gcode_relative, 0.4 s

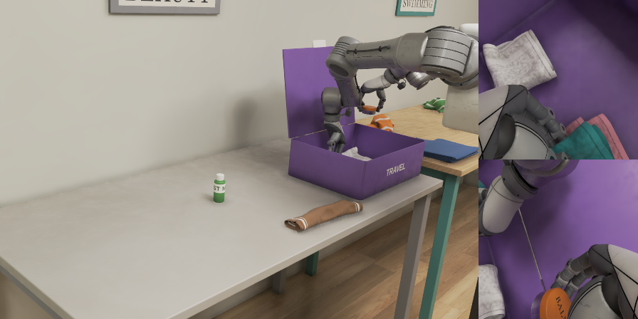R 603 -332 228, 19 -34 -92, 87 49 0, 49, tips 13 19 134, 26 84 135, 7 85 136, -11 79 132. L 611 -104 56, -5 52 -85, 1 86 52, 6, tips 17 -41 134, 25 -63 136, 6 -63 136, -11 -59 132. Base. Camera -479 1556 667, 65 -69 -31, -71 -70 7

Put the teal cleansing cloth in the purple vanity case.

T1 G91 G1 X0.0 Y0.0 Z0.0 A0.0 B0.0 C0.0 S34.3
T2 G91 G1 X0.3 Y-2.3 Z0.9 A0.0 B0.0 C0.0 S0.0
T2 M100 (thumb) -1.5 13.1 5.6
T2 M100 (index) 1.3 -6.8 2.7
T2 M100 (middle) 0.0 -3.6 1.8
T2 M100 (ring) -0.1 -3.6 0.0
